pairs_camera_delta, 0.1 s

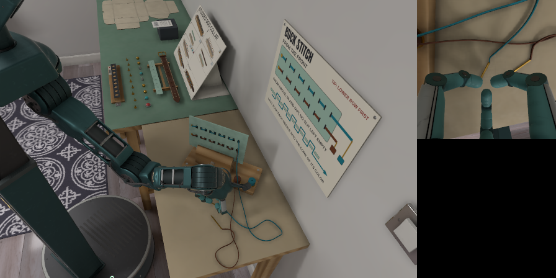R 22 216 971, -4 67 74, -60 58 -56, 16, tips 0 -16 136, 14 8 136, -15 8 136. Base. Camera 889, 4 -67 -74

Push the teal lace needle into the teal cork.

position x=-2 y=-1 z=-2 rotation rx=+0.2 ry=-3.4 rz=-3.7 thumb thumb_x=+0 thumb_y=-1 thumb_z=+0 index index_x=+0 index_y=+0 index_z=+0 middle middle_x=+0 middle_y=+1 middle_z=+0 | base forward=+0 left=+0 turn_left=+0.0
